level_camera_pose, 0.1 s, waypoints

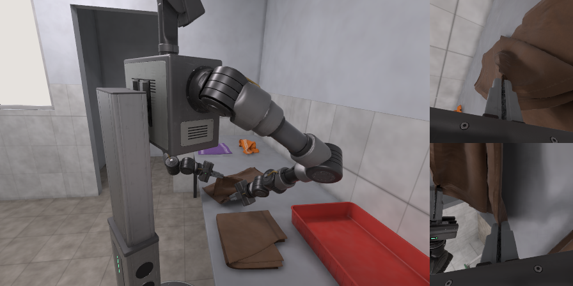R 113 571 901, -50 65 57, 42 76 -49, 2. L 56 536 1067, 90 37 25, -31 91 -26, 3. Base. Camera 638, 1 30 95, 100 -4 0
R528643475450565557542576451002 L514634517590537525469591474003 B500500500

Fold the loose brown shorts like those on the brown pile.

R527640478443551565534586461001 L514634517590537525469591474002
